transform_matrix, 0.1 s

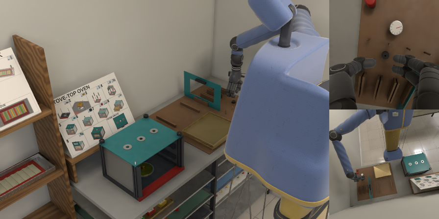R 708 -716 73, -2 0 -100, -17 99 0, 39, tips 0 -31 159, 15 29 160, -15 30 160. Base. Camera -582 1252 1440, 59 -60 -54, -72 -69 -2
matrix: -0.986 -0.167 -0.016 0.708 -0.167 0.986 0.002 -0.716 0.015 0.005 -1.000 0.073; gripper: 0.039; thumb: 0.000 -0.031 0.159; index: 0.015 0.029 0.160; middle: -0.015 0.030 0.160
base: 0.000 0.000 0.000

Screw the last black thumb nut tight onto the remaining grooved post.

matrix: -0.987 -0.163 -0.006 0.709 -0.163 0.987 0.005 -0.714 0.005 0.006 -1.000 0.063; gripper: 0.038; thumb: 0.000 -0.032 0.159
base: 0.000 0.000 0.001
